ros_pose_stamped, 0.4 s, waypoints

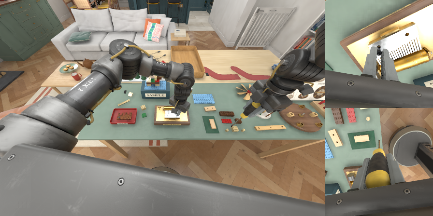R 432 -300 296, 0 0 -100, -96 -29 0, 29. L 503 -17 96, -1 -1 -100, 49 87 -1, 10. Base. Head 10 54. Camera 122 12 668, 57 10 -81, 17 -98 0
right_pose: {position: {x: 0.4318, y: -0.2998, z: 0.2961}, orientation: {x: -0.803, y: 0.596, z: 0.000, w: 0.002}}
right_gripper: {position: 0.0288}
left_pose: {position: {x: 0.5027, y: -0.0168, z: 0.0962}, orientation: {x: -0.256, y: -0.967, z: 0.006, w: 0.005}}
left_gripper: {position: 0.0096}
base: {forward: 0.0000, left: 0.0000, turn_left: 0.000}
head: {pan: 0.175, tilt: 0.950}

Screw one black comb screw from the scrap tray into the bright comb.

right_pose: {position: {x: 0.4317, y: -0.2997, z: 0.2965}, orientation: {x: -0.803, y: 0.596, z: 0.000, w: 0.002}}
right_gripper: {position: 0.0000}
left_pose: {position: {x: 0.5022, y: -0.0173, z: 0.0890}, orientation: {x: -0.256, y: -0.967, z: 0.006, w: 0.004}}
left_gripper: {position: 0.0003}
head: {pan: 0.172, tilt: 0.949}
